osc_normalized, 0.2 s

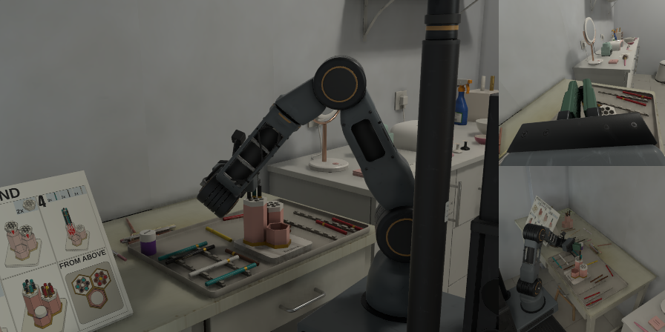R 455 21 222, 39 -91 13, -92 -39 0, 9. Base. Camera -386 956 537, 65 -72 -25, -75 -66 -2

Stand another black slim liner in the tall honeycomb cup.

[0.001, 0.001, -0.203, 0.000, 0.000, 0.000, 0.86, 0.000, 0.000, 0.000]
